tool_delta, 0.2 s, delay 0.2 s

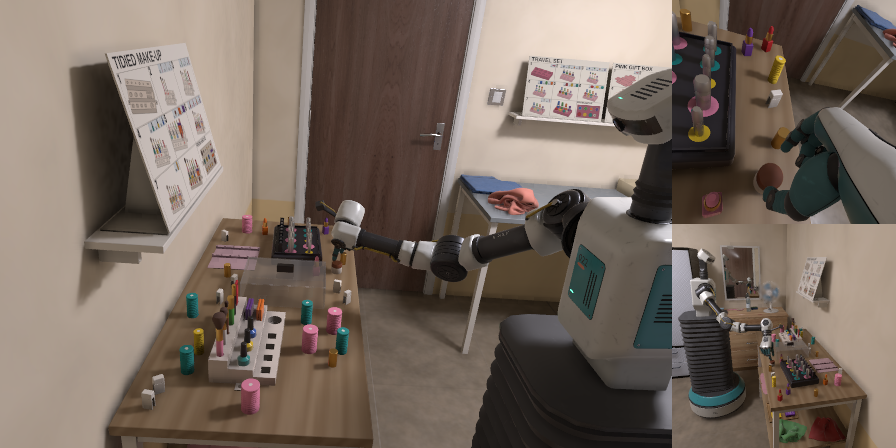R 63 683 1374, -23 97 10, 40 0 92, 28, tips 15 17 124, 15 77 125, 6 44 74, -10 40 66, -21 39 59. Base. Camera 751, 3 39 92, 100 -8 0

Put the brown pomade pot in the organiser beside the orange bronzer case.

R494499528500500499501t500500500i500500500m500500500r500500500l500500500
